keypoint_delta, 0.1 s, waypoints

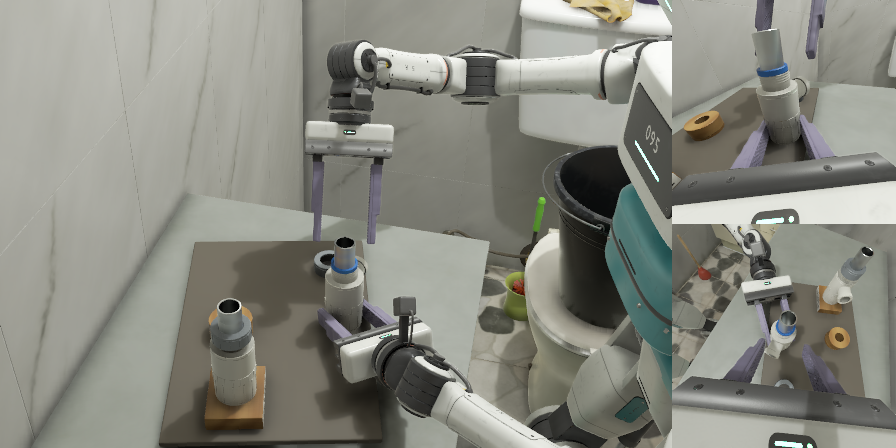R 25 713 971, -4 83 -56, -100 -3 2, 69. L 26 825 922, -38 31 87, 92 0 40, 54. Base. Camera 852, 1 58 81, 100 -2 0

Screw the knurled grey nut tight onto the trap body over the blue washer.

R487521520506524551506523537 L500499500491502495510502503 B501500500
